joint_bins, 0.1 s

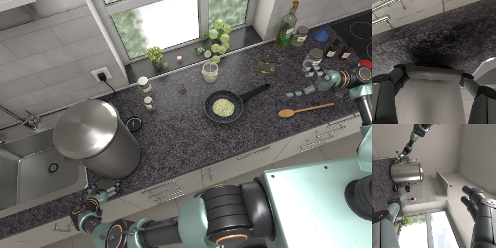R joints 13 22 98 121 -86 -70, 462 -119 410, -4 99 16, 1 -16 99, 110, tips 0 -64 145, 12 63 147, -12 63 147. L joints -13 57 33 -43 50 -12, 325 717 38, 67 -10 -74, 15 99 1, 85, tips 0 53 145, 12 -45 146, -12 -52 146. Torso joints 935. Camera 32 281 1088, 46 2 -89, -14 -99 -9

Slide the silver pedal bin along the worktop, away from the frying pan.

128 128 128 128 128 128 223 128 128 128 128 128 128 128 128 128 128 128 128 128 128 128 168 128 131 128 128 125 128 128 126 128 128
